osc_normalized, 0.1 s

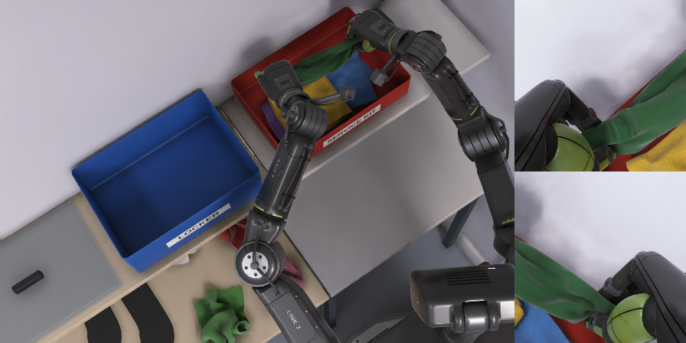R 657 -227 513, 41 12 -90, 90 9 42, 1, tips 15 36 125, 22 52 126, 2 52 127, -12 47 122, -27 49 109. L 663 -38 515, 38 -4 -93, -91 17 -38, 0, tips 17 -32 123, 21 -48 125, 5 -47 125, -12 -47 122, -27 -84 110. Base. Camera -28 321 1932, 36 -13 -92, -55 -83 -10

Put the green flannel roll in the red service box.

[0.039, -0.003, -0.022, -0.005, 0.011, 0.002, 1.00, 0.000, 0.000, 0.000, 0.000, 0.000, 0.000, 0.000, 0.000, 0.000, 0.000, 0.000, 0.000, 0.000, 0.000, 0.000, 0.038, -0.004, -0.024, -0.005, 0.010, 0.000, 1.00, 0.000, 0.000, 0.000, 0.000, 0.000, 0.000, 0.000, 0.000, 0.000, 0.000, 0.000, 0.000, 0.000, 0.000, 0.000, 0.000, 0.000, 0.000]
